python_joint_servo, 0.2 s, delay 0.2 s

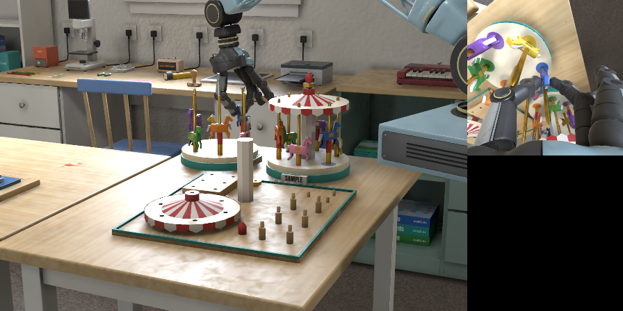R joints 4 55 -1 64 -4 68 98, 879 -80 147, -14 -7 -99, -18 -98 9, 13, tips 0 -19 176, 30 100 175, 0 18 178, -30 100 175. Torso joints 482. Base. Camera -646 1410 575, 70 -67 -26, -70 -72 -1
arm.servo_j([0.062, 0.968, -0.016, 1.114, -0.071, 1.193, 1.714])
arm.gripper.move(0.013)
arm.move_thumb(0.000, -0.019, 0.176)
arm.move_index(0.030, 0.100, 0.175)
arm.move_middle(0.000, 0.018, 0.178)
arm.move_ring(-0.030, 0.100, 0.175)
torso.move(0.482)
base.move(0.000, 0.000, 0.000)

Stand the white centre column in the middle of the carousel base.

arm.servo_j([0.062, 0.968, -0.016, 1.113, -0.071, 1.194, 1.714])
arm.gripper.move(0.021)
arm.move_thumb(0.000, -0.023, 0.176)
arm.move_index(0.030, 0.122, 0.159)
arm.move_middle(0.000, 0.021, 0.178)
arm.move_ring(-0.030, 0.122, 0.160)
